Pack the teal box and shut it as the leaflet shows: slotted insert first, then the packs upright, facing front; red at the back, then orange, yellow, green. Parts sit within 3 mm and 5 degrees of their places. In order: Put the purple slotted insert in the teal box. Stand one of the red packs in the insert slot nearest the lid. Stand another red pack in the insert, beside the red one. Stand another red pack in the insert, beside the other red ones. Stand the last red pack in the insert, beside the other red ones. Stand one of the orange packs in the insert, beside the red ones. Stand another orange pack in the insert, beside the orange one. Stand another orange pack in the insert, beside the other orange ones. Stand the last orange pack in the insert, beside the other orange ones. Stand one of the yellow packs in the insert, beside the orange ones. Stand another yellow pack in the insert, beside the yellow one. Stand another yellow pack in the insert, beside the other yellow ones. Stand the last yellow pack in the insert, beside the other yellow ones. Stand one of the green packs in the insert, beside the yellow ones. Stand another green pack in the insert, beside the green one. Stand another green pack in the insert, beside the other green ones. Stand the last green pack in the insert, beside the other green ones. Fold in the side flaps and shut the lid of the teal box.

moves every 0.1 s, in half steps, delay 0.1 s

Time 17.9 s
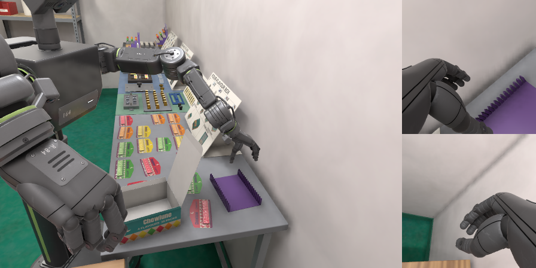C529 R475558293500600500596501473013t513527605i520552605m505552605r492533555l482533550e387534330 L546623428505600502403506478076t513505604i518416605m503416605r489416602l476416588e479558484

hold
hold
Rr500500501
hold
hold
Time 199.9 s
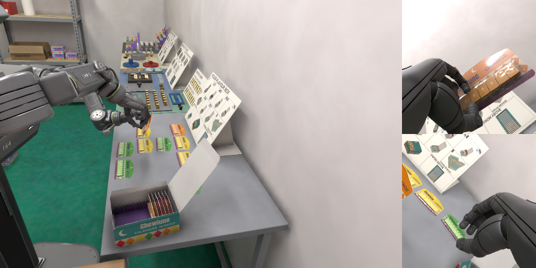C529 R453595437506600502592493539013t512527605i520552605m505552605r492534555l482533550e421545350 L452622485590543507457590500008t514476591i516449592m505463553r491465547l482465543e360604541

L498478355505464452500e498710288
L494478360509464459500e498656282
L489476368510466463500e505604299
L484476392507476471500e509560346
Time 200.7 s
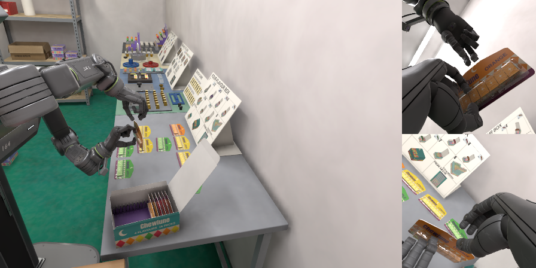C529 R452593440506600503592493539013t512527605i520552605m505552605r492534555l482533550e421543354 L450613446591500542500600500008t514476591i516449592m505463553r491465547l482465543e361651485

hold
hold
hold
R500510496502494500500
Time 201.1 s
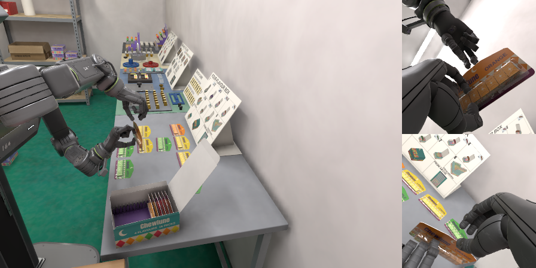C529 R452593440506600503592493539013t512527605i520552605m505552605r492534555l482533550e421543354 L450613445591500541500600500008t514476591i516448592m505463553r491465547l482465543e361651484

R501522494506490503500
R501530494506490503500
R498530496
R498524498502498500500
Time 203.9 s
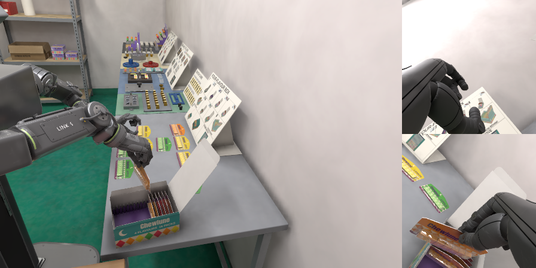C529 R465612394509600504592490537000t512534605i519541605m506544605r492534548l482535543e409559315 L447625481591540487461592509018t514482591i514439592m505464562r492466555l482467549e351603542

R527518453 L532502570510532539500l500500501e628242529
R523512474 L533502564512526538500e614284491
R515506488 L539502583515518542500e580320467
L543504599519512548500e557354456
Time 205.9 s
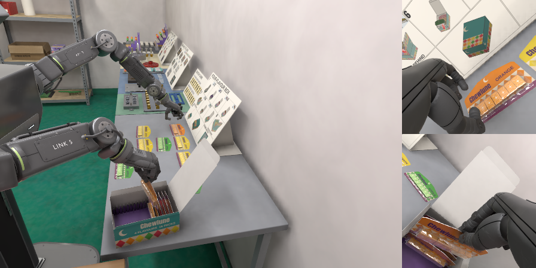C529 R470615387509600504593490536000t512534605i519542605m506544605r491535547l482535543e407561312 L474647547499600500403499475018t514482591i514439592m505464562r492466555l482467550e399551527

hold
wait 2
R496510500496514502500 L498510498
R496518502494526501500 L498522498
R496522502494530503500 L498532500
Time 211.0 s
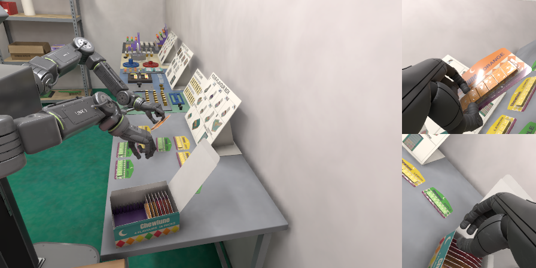C529 R462610412507600500595493530011t513528604i520552605m505552605r491533555l482533550e419555332 L464628500563574478432567530009t514476591i515448591m505462553r492465547l482465542e367567545

R457430612502488500500e514458588 L464474389480468443500e431754456
R460438600502490500500m500501500e504452585 L467474386484460446500e459744417
R471454577t500499501l500500501e494450570 L471476384490454451500e483724381
R480468552502496500500e492460551 L472478388493450453500
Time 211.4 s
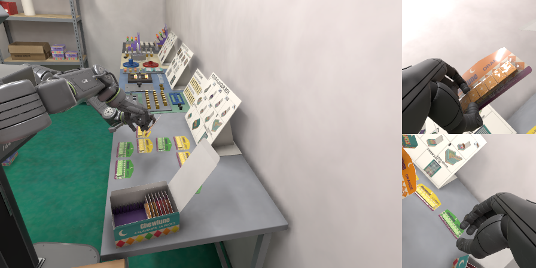C529 R454597433506600501593494537013t513527604i520552606m505552605r492533555l482533550e422547348 L459623481587546484456589512009t514476591i515448591m505462553r492465547l482465542e356608540

R489482527 L472478390497446455500
L472478392499446458500
L472476392502446462500
L472476396504452466500
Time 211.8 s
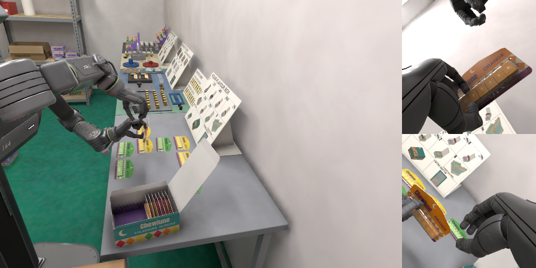C529 R452593440506600502592494539013t513526605i520552606m505552605r491533555l482533550e420541355 L454618462597519515481598499009t514476591i515448591m505462553r492465547l482465542e356641511

L473478414505462474500
L481482437504474482500
L488490466503486490500
hold
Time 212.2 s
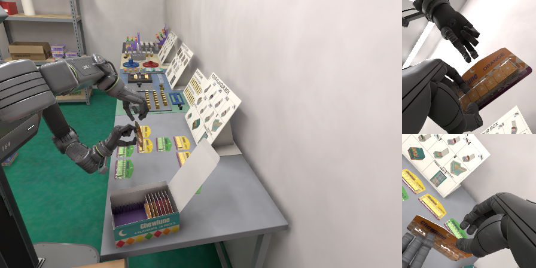C529 R452593440506600502592493539013t513526605i520552606m505552605r491533555l482533550e420541355 L450614447592502540498600499009t514476591i515448591m505462553r492465547l482465542e361651486

hold
hold
hold
R496510498500494498500
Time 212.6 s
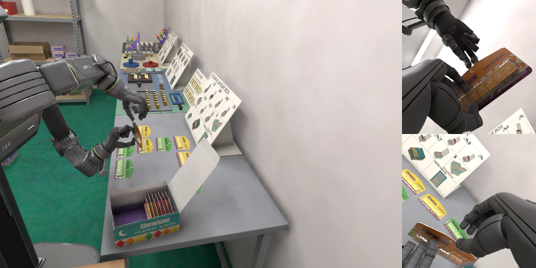C529 R452593440506600502592493539013t513526605i520552606m505552605r491533555l482533550e420541355 L449613445591500542500600500009t514476591i515448591m505462553r492465547l482465542e361651484

R496522498500488498500
R496530498500488498500
R496530500500492500500
R496522500
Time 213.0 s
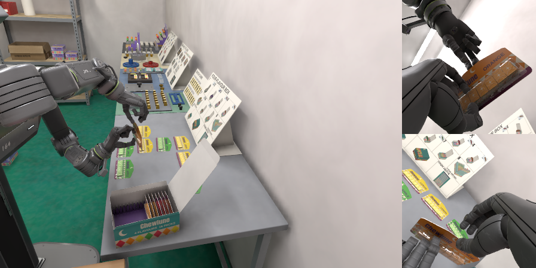C529 R452596440507600503590493543013t513526605i520552606m505552605r491533555l482533550e421543353 L449613445591500542500600500009t514476591i515448591m505462553r492465547l482465542e361651484

R496516500t500504500i500496500m500498501 L498498500
R498510500t500506500i500493500m500496501
R498506500t500506500m500495500
R498504500t500506499i500493499m500494499
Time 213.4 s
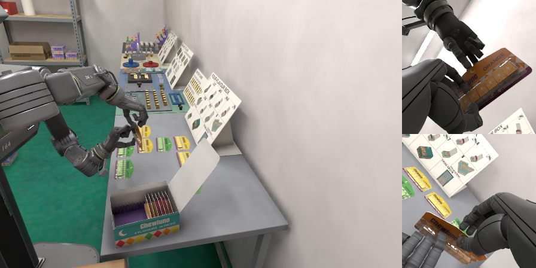C529 R452600440507600503589493545008t513529605i520549606m505550606r491533555l482533550e422545353 L450613445591500542500600500009t514476591i515448591m505462553r492465547l482465542e361651484

Rt500506499m500494499
Rt500504500i500498499m500495500
Rt501505498i499496498m500499499l500500499 Lt499495498i501507497
R498498496t501511495i498494497m500497497r500500498l500500498 L498498496t500498499i501502499
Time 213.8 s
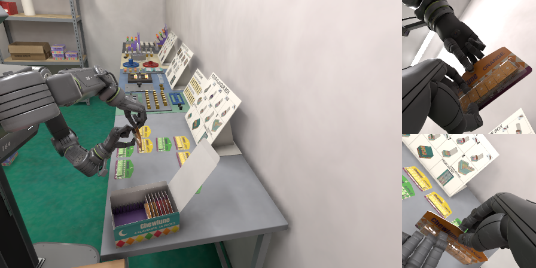C529 R452601440507600503589493545000t513533605i520544606m505544606r491533555l482533550e422546353 L450613445591500542500600500009t514476591i515448591m505462553r492465547l482465542e361651484

R499498494t502515493i498491497m499495496 L497498494t500501500i500499500
Ri498492497r500500497l501500498 L491498491t500502500i500499500
Rt502513495i498492497l501500498 L481500490t500503500i500498500e483502488
Rr500500498 L461502486t500503500i500498500e464504484
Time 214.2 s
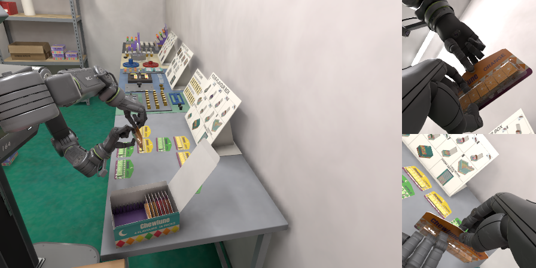C529 R452601439507600503589493545000t513535604i520544605m505545605r492533553l482533548e422546352 L449613444591500542500600500011t514477591i515446592m505462553r492465547l482465542e361652484

R496500496r500500498l500500498 L445504486t500505500i499494500m500501501r500500501l500501501
R500502482 L438516513t500503500i499494500m500501504r500502503l501502502
R504508462r500500498l500500498 L444532550500502502500m500500505r500501505l500501503
R512516431500502500500e487508434 L464544587497514512500m500500505r500501503l501502504
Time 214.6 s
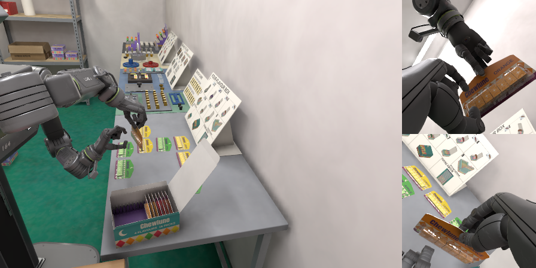C529 R452601437507600503589493545000t513535604i520544605m505545604r492533550l482533546e422546350 L440615444591501542500600500018t514482591i514440592m505463555r492466549l482466544e351651486

R517522403500504500500e480516411 L486548609493526525500m500500505r500500502l500501505
R522528380502506498500r500501498l500501498e470524392 L505546613492536539500m500501504r500499503
R525530366502508498500e460530387 L516544608493542545500m500501503r500500503
R528534360500508498500e452534388 L519544599494542550500l500500501
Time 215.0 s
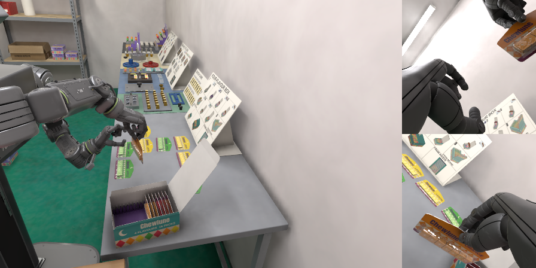C529 R456605420508600504590491542000t513535604i520544605m505545604r492534548l482534544e417550331 L438625463595518525482598498018t514482591i514439592m505463561r492466553l482467549e342638513

R530534362500510500500e445536395 L520548593498540554500r500500502
R535534371500508500500r500501500l500501499e446538409 L514550592500536556500r500500501
R535532385500508498500e450534426 L508550591501532559500
R531526419 L501536581504522551500
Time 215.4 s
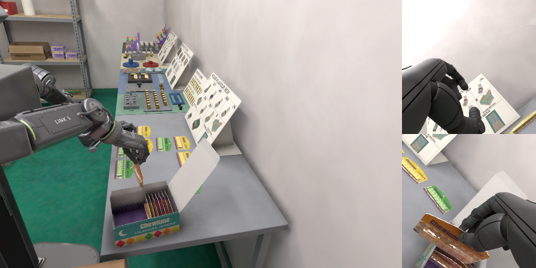C529 R462611396508600504592491538000t513535604i520543605m505545604r492535548l482535543e407557314 L441635479587549501452587505018t514482591i514439592m505464562r492466555l482467550e345610538

R523518454 L497524566505512543500e606304562
R519510478t502513495r500501499 L496514554504506537500e656292528
R516506486 L496510554504504537500e658296492
R509504491 L494504570505500545500e627300460
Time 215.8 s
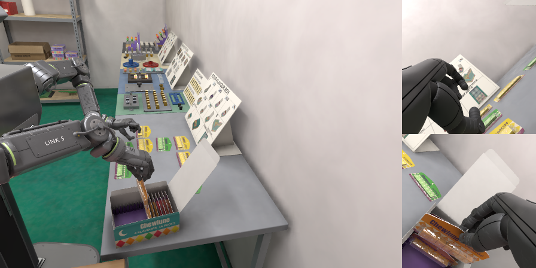C529 R466615387509599504593490536000t512535604i520543605m505545604r492535547l482535542e405559311 L440640490573568494433573511018t514482591i514439592m505464562r492466555l482467550e360582546

L489492597508492555500
R496498498 L485482615507482561500
L484478621505474561500
L486480621501468559500
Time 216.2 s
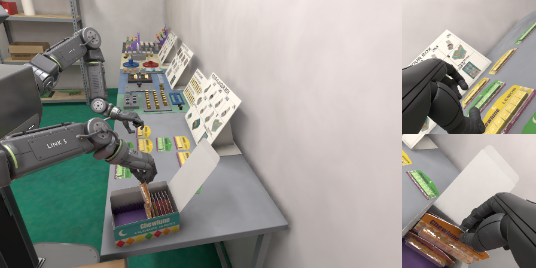C529 R468615386509600503593490536000t512535604i520543605m505545604r492536547l482535542e405559311 L438641504548587497413549512018t514482591i514439592m505464562r492466555l482467550e378548537

L486484621500464556500
L485500619496462554500
L485516611495466546500
L489532581494474532500e523510497
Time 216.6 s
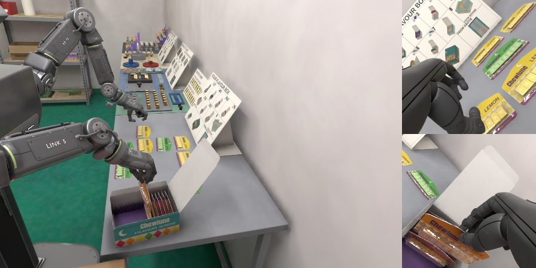C529 R467615386509600504593490536000t512535604i520543605m505545604r492536547l482535542e405559311 L434640526515599502401515493018t514482591i514439592m505464562r492466555l482467550e378531528

L492538549498484518500e530522503
L496528520e526518503
L497512506e516510500
hold
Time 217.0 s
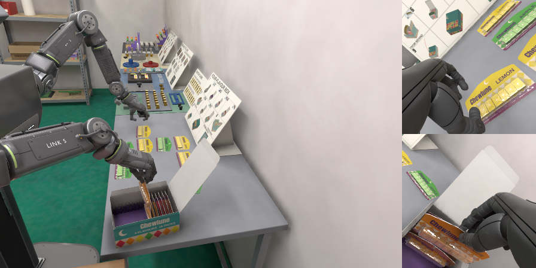C529 R468615386509600503593490536000t512535604i520543605m505545604r492536547l482535542e405559311 L432646537500600500402500481018t514482591i514439592m505464562r492466555l482467550e381534528

hold
L498498500500500500500
hold
hold
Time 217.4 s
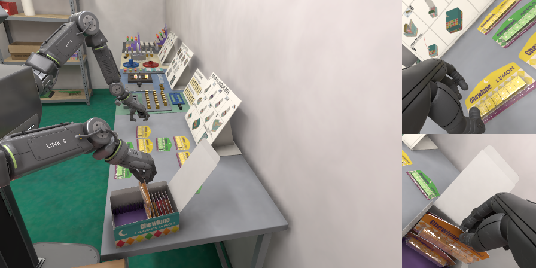C529 R467615386509600503593490536000t512535604i520543605m505545604r492536547l482535542e405559311 L432647537500600500402500481018t514482591i514439592m505464562r492466555l482467550e382534528

R496510498502504500500 L498510500
R496518498502508500500 L498522500
R496524498502510500500 L498534500
R496524500502510500500 L500536500
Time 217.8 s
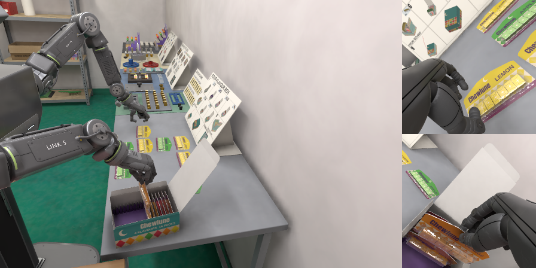C529 R467617386509599504594490534000t512535604i520543605m505545604r492536547l482535542e406560311 L432649537500600500402500481018t514482591i514439592m505464562r492466555l482467550e383536529

R496530500 L500536500
R496538500 L498534500
R498544500 L498528500
R498544498 L498522498
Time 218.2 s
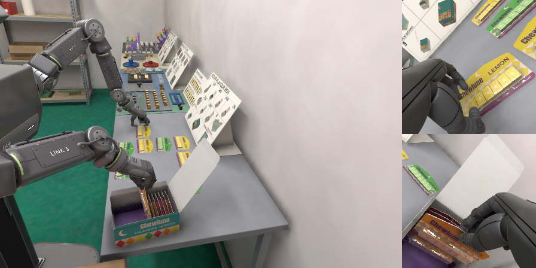C529 R467624386509599504595490530000t512535604i520543605m505545604r492536547l482535542e407564312 L432656537500600500402500481018t514482591i514439592m505464562r492466555l482467550e386543531

R498536498e507514505 L498514498
R498526498 L498508498
R498514500
R498506500
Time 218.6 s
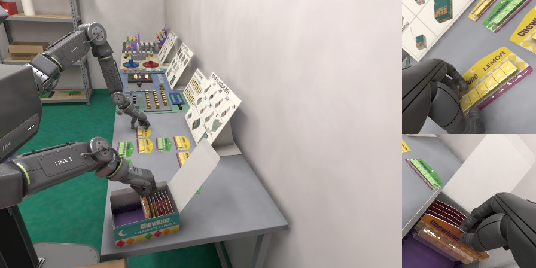C529 R467629386509599504595490530000t512535604i520543605m505545604r492536547l482535542e408566312 L432659537500600500402500481018t514482591i514440591m505464562r492466555l482467550e387544532

L498502500
hold
hold
R498502500 Lt500495500i500504501
R498508502
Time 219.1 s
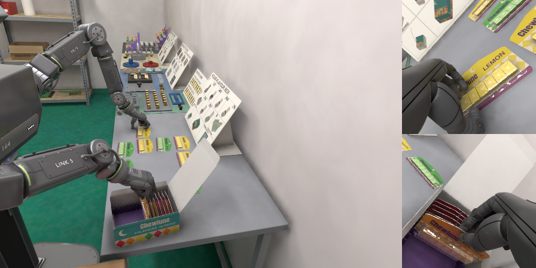C529 R467630386509599504595490530000t512535604i520543605m505545604r492536547l482535542e408567312 L432659537500600500402500481018t514482591i514440591m505464562r492466555l482467550e387545532

R498516502 Li501505501
R498522500 Lt501498500i501505500
R498526500 Lt500503500i500505501
R498526500 Li500504501
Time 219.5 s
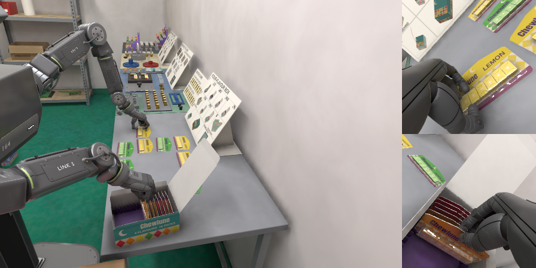C529 R467634386509599504595490530000t512535604i520543605m505545604r492536547l482535542e409569313 L432659537500600500402500481011t514478590i515447591m505464562r492466555l482467550e387545532

R498516500 Li500504501
Li500504500
Rt501513495i498491496 Lt500498500i500501500
Lt501494499i501503499m500500498r500500499l501499499
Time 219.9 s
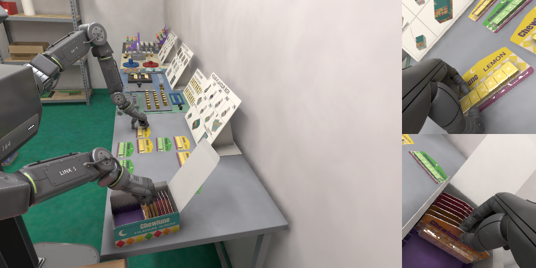C529 R467637387509599504595490530000t512535604i520543605m505545604r492536547l482535542e409571313 L432659537500600500402500481012t514481590i515450591m505464562r492466555l482467550e387545532

Lt501491498i501505497m500500497r500500497l501500498
Rt501510496i498494497m500496498 L496498500i501507497l501500498
R500502500t500503499i499498499m500499499 L498482500t500492497i501509496m500500497l500500498
Rt500499500i500501500m500501500 L500460498500502500500t501493497r499500498l500500498
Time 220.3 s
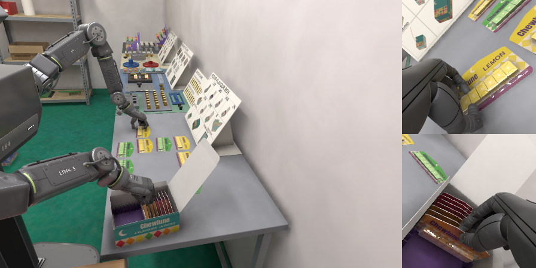C529 R467637387509599504595490530000t512534604i520543605m505545604r492536547l482535542e409571313 L432659537500600500402500481008t514477591i515449591m506464559r492466552l483467548e387544532

R498502500t500499500i500501500m500501500 L502424486500506496500i502510495m500500497r499500498l500500498
Rt500498500i500502500m500502500 L503400470503512492500
R496492498t500498500i500502500m500503500 L508400449504526480500t500494497m500500497r500500498l500499498
R496482498t500495500i500507500m500506500r500499501l500500501 L514416429505540470500
